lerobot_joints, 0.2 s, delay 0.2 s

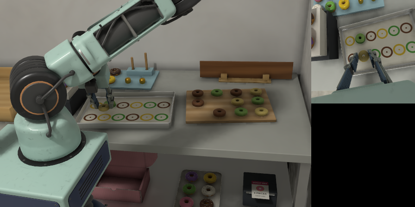R joints 55 65 73 141 -117 55 -93, 454 72 63, 45 9 -89, 19 -98 -1, 38. Torso joints 385. Camera -559 -437 664, 83 27 -49, 26 -96 -8
{"j1.pos": 54.8, "j2.pos": 65.3, "j3.pos": 73.3, "j4.pos": 140.7, "j5.pos": -117.4, "j6.pos": 54.9, "j7.pos": -92.9, "grip.pos": 27, "t1.pos": 385.4}

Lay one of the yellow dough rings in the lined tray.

{"j1.pos": 53.6, "j2.pos": 66.5, "j3.pos": 72.1, "j4.pos": 140.6, "j5.pos": -118.8, "j6.pos": 54.9, "j7.pos": -91.9, "grip.pos": 27, "t1.pos": 385.4}
